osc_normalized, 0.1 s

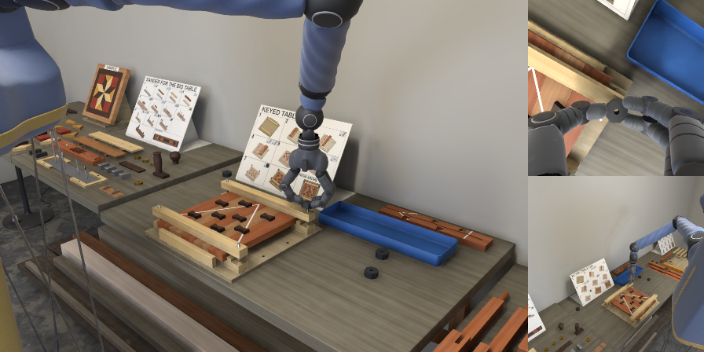R 512 -672 102, 2 1 -100, 3 -100 -1, 23, tips 0 -24 158, 15 19 160, -15 24 160. Base. Camera -776 -992 724, 88 31 -37, 32 -95 -2

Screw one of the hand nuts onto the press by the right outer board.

[0.004, -0.002, -0.006, -0.025, -0.008, 0.000, 0.89, 0.000, 0.000, 0.000, 0.000, 0.000, 0.000, 0.000, 0.000, 0.000, 0.000, 0.000, 0.000]
